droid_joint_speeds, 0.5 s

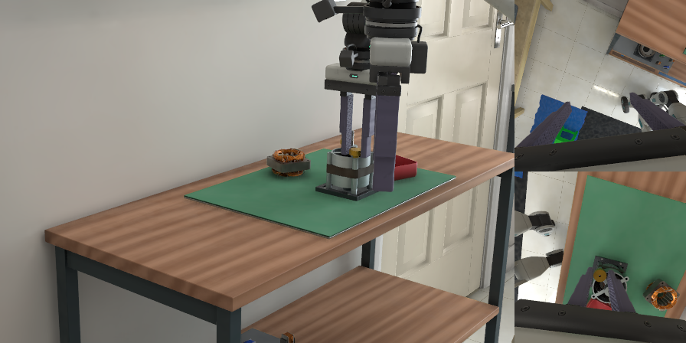R joints 125 29 -130 103 -63 65 173, 450 -155 906, 0 0 -100, 90 -43 0, 32. L joints -17 120 23 94 119 -92 15, 408 447 1045, 0 0 -100, 0 -100 0, 128. Torso joints 309. Base. Camera 432 1514 1343, 12 -95 -28, -99 -13 2

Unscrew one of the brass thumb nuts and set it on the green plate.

[-0.04, 0.02, 0.04, 0.00, -0.04, 0.03, -0.29, 1.00, 0.00, 0.00, 0.00, 0.00, 0.00, 0.00, 0.00, 0.00, 0.000, 0.000, 0.000, 0.000]
